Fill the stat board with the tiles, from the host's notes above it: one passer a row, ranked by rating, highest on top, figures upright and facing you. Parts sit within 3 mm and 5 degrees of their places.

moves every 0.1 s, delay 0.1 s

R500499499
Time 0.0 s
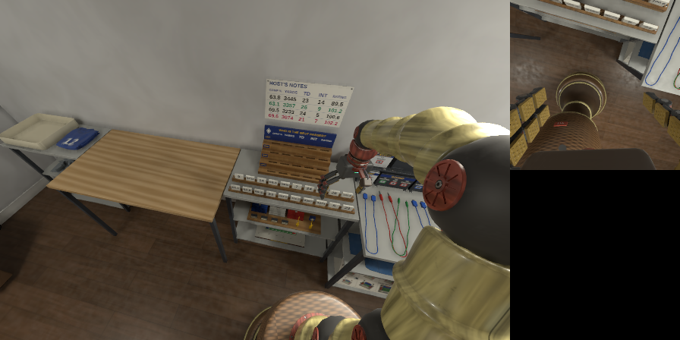C548 R577654361500600500600500509132e552534272

B502500500
R500498499 B506501500
B512503500
B519504500
B525505500
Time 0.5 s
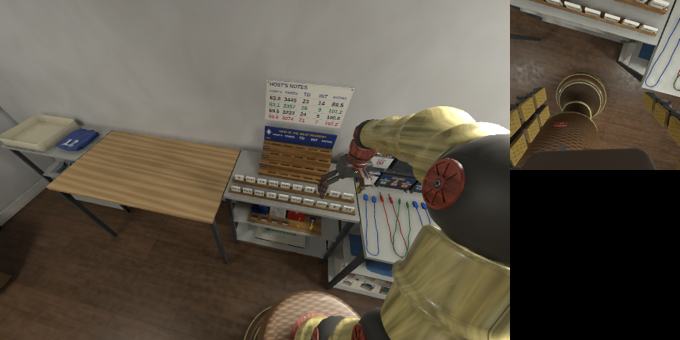C547 R577654362500600500600500509132e552534274

B530506500
B535507500
B539507500
B541508500
B543508500
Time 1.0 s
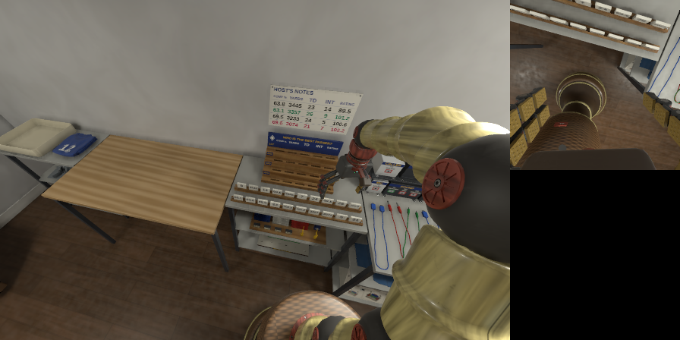C548 R577654362500600500600500509132e553534271

B545509500
B545509500
B544509500
B541508500
B539507500
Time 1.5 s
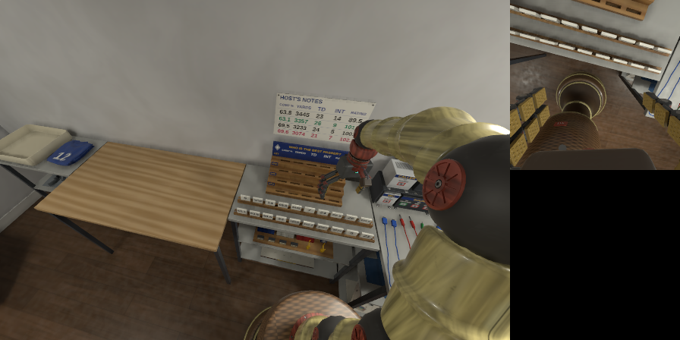C548 R577654361500600500600500509132e553534270

B535507500
B531506500
B525505500
B520504500
B514503500
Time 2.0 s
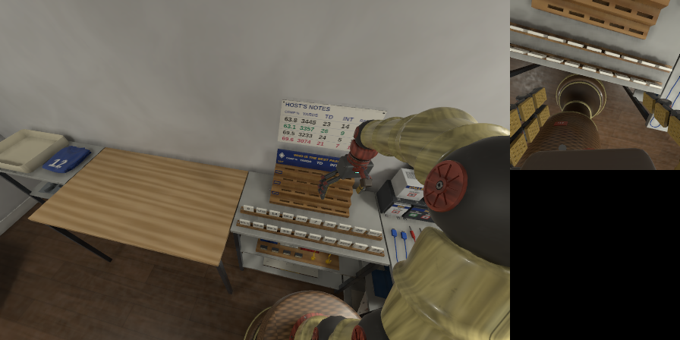C548 R577654360500600500600500509132e553534270

B507501500
hold
hold
hold
hold
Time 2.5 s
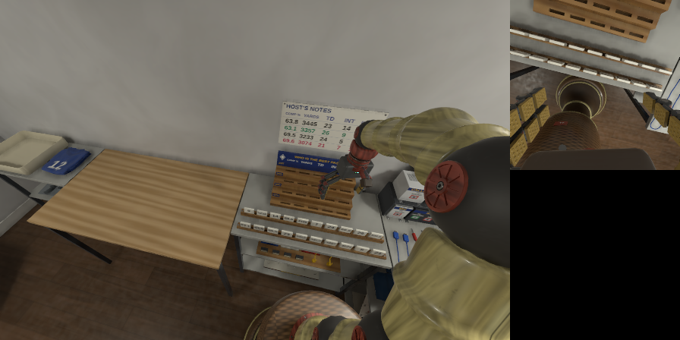C548 R577654361500600500600500509132e552534272

R499500501500501500460
R495502503500505500460
R490505505500509500460
R485509507500514500500
R482513509501517500460
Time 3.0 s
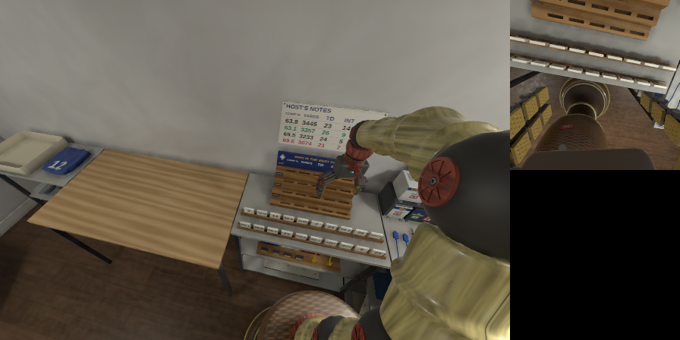C548 R575656363500600500600500500124e552534274

R481516510501519500460
R481517509500519500460
R482517508500518500460
R483517507501518501460
R484518507501519501460
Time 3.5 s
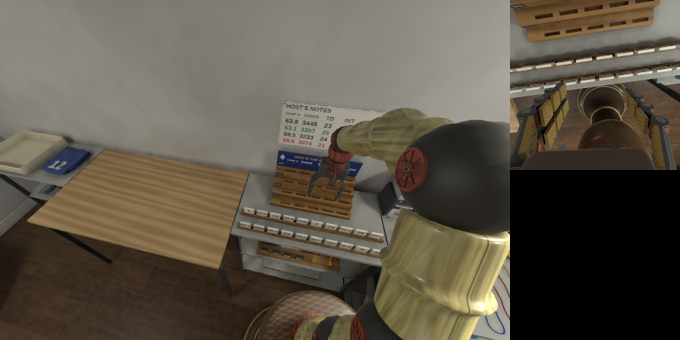C548 R565665368500600499594499467079e551537281

R483518506501519500460
R484520506500518500460
R484520505500518501463
R485520506501519501500
R485520505501519500500
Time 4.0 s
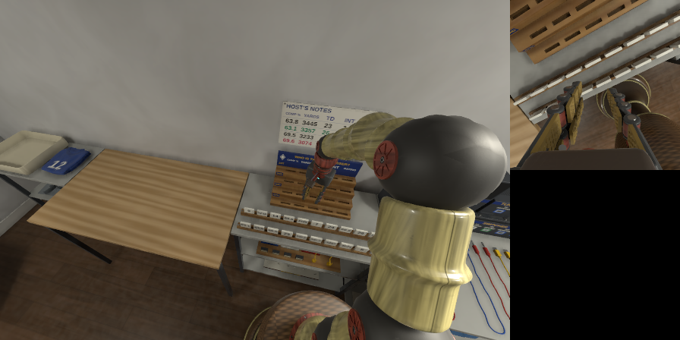C548 R557676371500600499578500437034e550540289

R486521504501519500500
R487521504500519500500
R487522503500519500500
R488522503501519500500
R489523502501518501500
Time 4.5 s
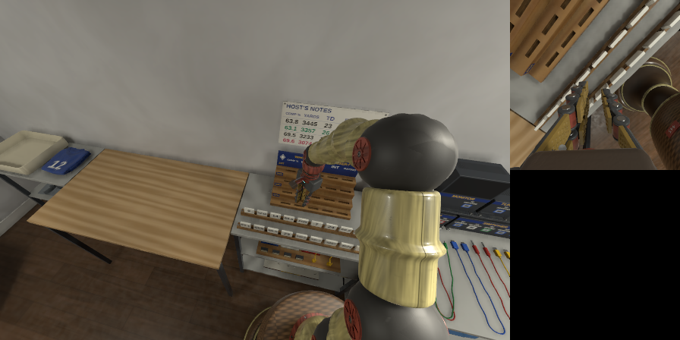C548 R549688374500600499552499414019e547545297

R490523503501518501500
R490524502500519500500
R491524502500519500500
R492524502501519500500
R494524501501519500500
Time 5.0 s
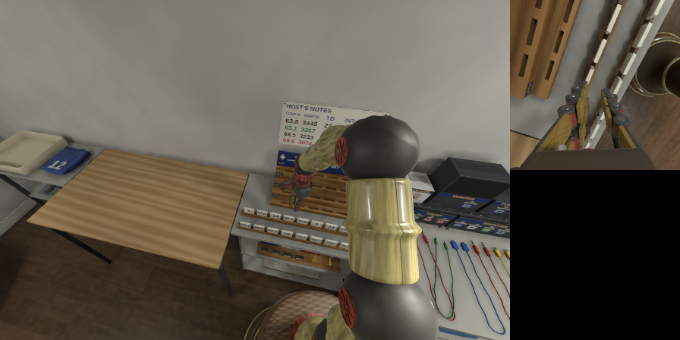C548 R544702375500600499517499401019e545552307

R495525500501519500500
R496525500501518501500
R497522500501516501500
R498518500500514500500
R499513498500510500500
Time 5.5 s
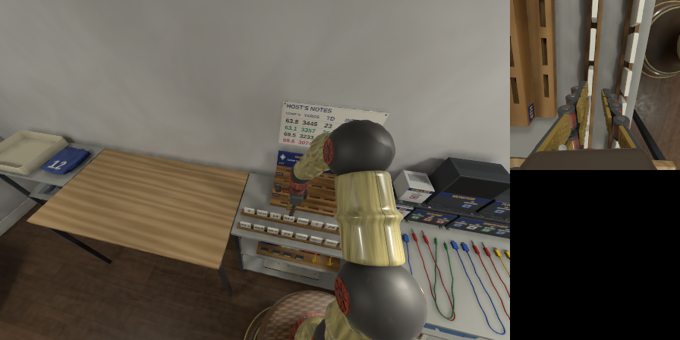C548 R541714376500600500489500401019e544558314

R500508499501507500500
R501503499
hold
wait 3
R501498499
R501497499
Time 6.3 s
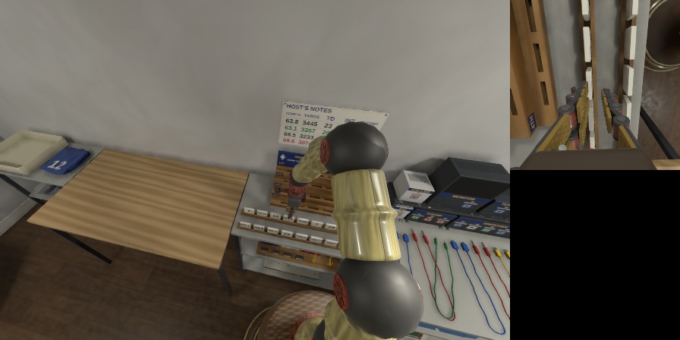C548 R541717376500600500480500402019e543561316

hold
hold
hold
R502510504500501500500
R503522509
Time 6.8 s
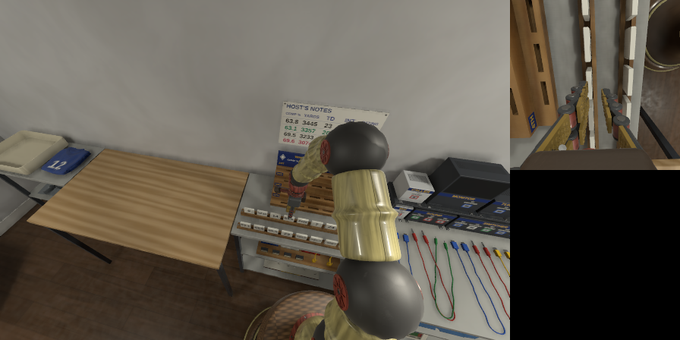C548 R541717376500600500480500402019e543561316

R503529508
R502527503
R501521498
R500514498
R500506499
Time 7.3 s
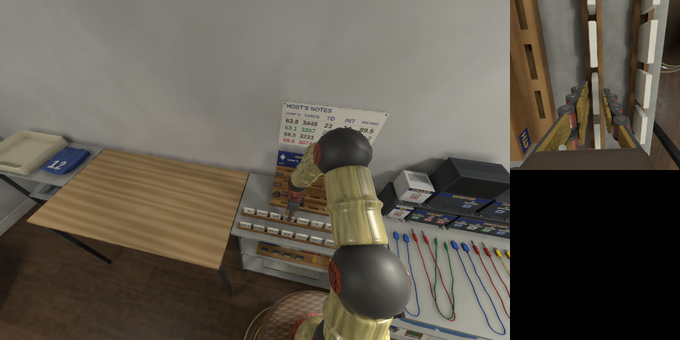C548 R542731378500600500479500402019e544570324

hold
hold
hold
R501499499500500501481
hold
hold
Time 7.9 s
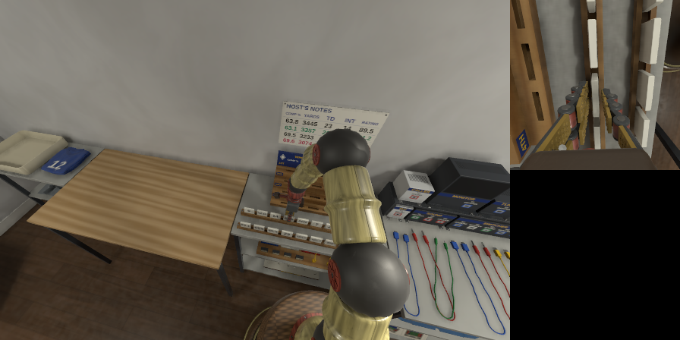C548 R542732378499600500479500402019e544572325

hold
hold
hold
hold
hold
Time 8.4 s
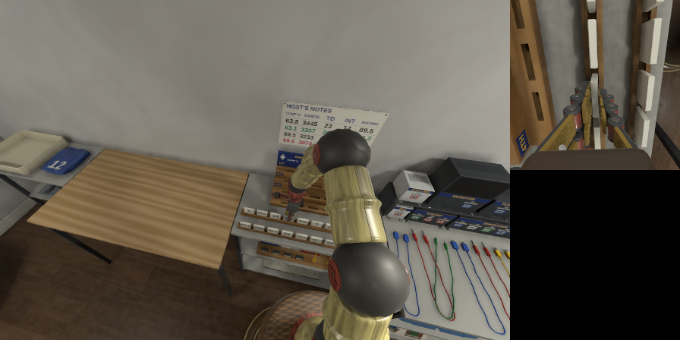C548 R542732378499600500479500402009e544572326

hold
hold
R500490499
R500477499
R501462505
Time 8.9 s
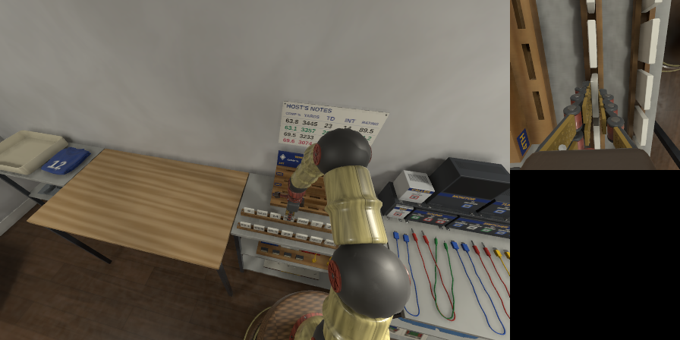C548 R542730378499600500479500402009e544571325

R503453514
R504453527
R505460539500501499500
R505468548
R505473552
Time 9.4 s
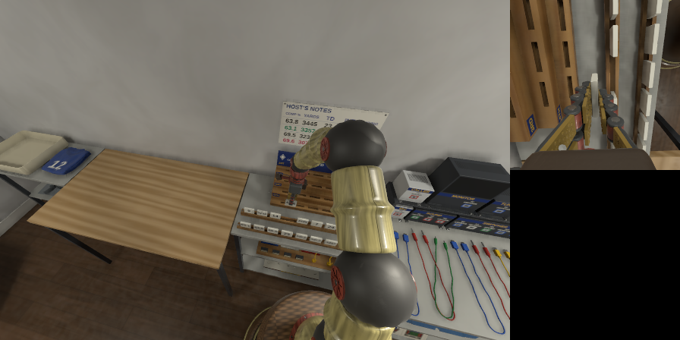C548 R543709392500600500479500402009e544562320

R506477553
R507479553502500500500
R507482553
R506485555
R506489552
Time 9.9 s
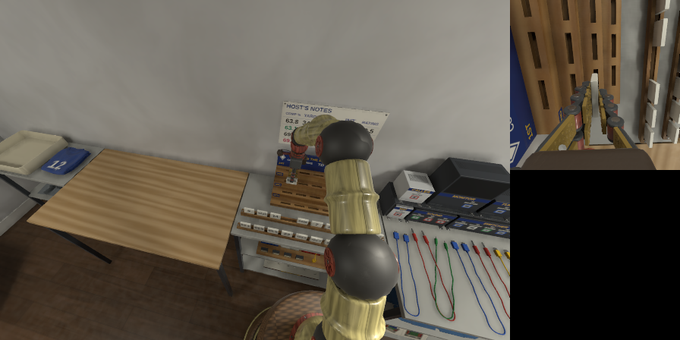C548 R545699419500600501479501402009e546569329

R505493546
R505495535502500500500
R504497524
R503498513
hold
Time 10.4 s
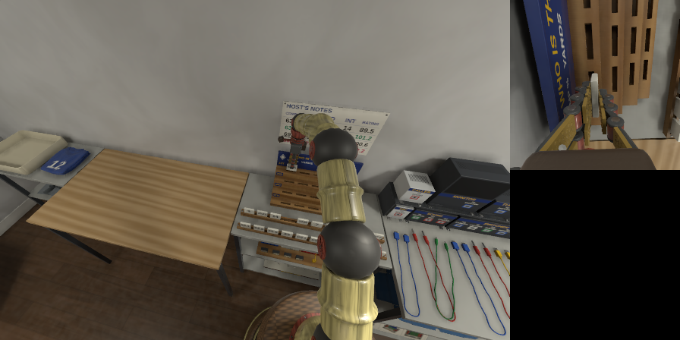C548 R547697438500600502479502402009e547582340

hold
hold
hold
hold
R500504499
R500510499
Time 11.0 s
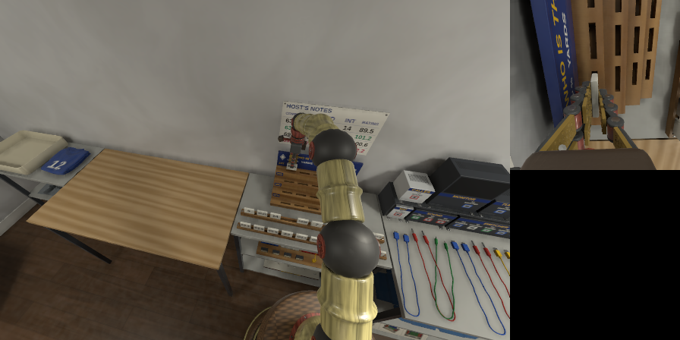C548 R547697439500600502479502402009e547583341

R500513499
R500510499
R500508499
R501507498
hold
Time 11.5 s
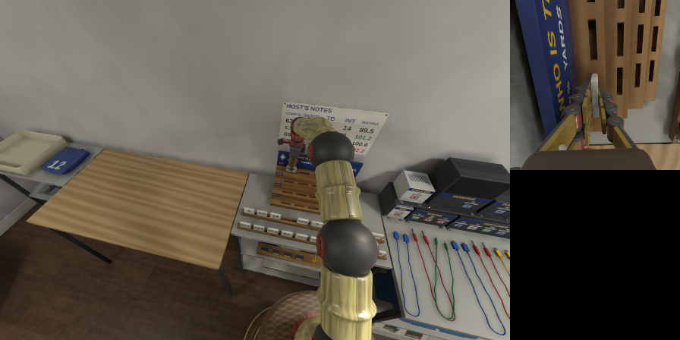C548 R547703439500600502479502402009e547587343

hold
R500499499
hold
R500499499500499500511
hold
hold
